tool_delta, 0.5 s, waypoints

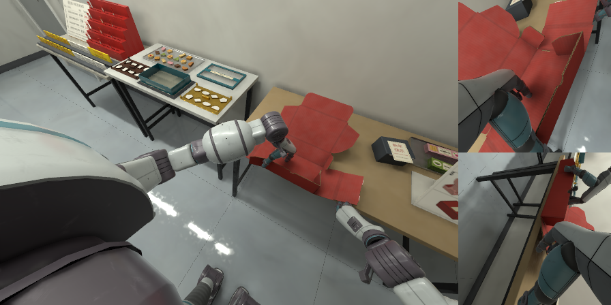R 488 676 184, 70 62 35, -55 15 82, 69, tips 22 -2 153, 23 119 155, 8 54 93. L 223 685 429, -21 97 -7, -91 -23 -35, 78, tips 24 9 151, 22 -126 154, 8 -54 93. Base. Camera 720, 0 82 58, 100 0 0

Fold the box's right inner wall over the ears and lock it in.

R457523476477517504446t501536499i502464498m500500492 L500503515491500500485t499500500i502513503m500500500 B500500500
